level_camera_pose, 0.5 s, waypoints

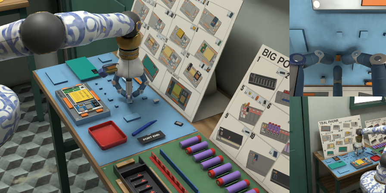R -48 695 1093, 0 100 0, 2 0 100, 17, tips 0 -17 133, 14 9 133, -14 8 133. Base. Camera 717, 0 53 85, 100 0 0
R488674523500600500502500600017t500500500i500500500m500500500 B500500500

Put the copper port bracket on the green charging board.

R488677524500600500502500600017
